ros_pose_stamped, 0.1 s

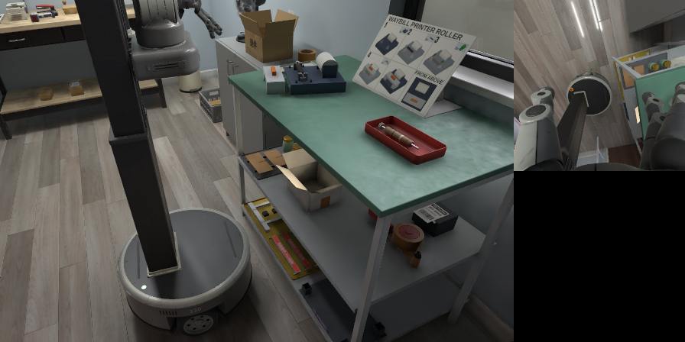R 210 499 1072, 0 0 -100, 98 -21 0, 152, tips 0 -93 176, 30 124 157, 0 90 178, -30 123 158. Base. Camera 33 -1204 1478, 21 79 -57, 96 -28 -3
pose: {position: {x: 0.2097, y: 0.4993, z: 1.0718}, orientation: {x: 0.777, y: 0.630, z: 0.001, w: 0.000}}
gripper: {position: 0.1523}
thumb: {thumb_x: 0.0000, thumb_y: -0.0930, thumb_z: 0.1759}
index: {index_x: 0.0303, index_y: 0.1244, index_z: 0.1570}
middle: {middle_x: 0.0000, middle_y: 0.0900, middle_z: 0.1782}
ring: {ring_x: -0.0303, ring_y: 0.1232, ring_z: 0.1584}
base: {forward: 0.0000, left: 0.0000, turn_left: 0.000}

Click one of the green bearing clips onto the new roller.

thumb: {thumb_x: 0.0000, thumb_y: -0.0932, thumb_z: 0.1753}
index: {index_x: 0.0303, index_y: 0.1251, index_z: 0.1568}
middle: {middle_x: 0.0000, middle_y: 0.0904, middle_z: 0.1781}
ring: {ring_x: -0.0303, ring_y: 0.1245, ring_z: 0.1571}
base: {forward: -0.0025, left: 0.0000, turn_left: 0.000}
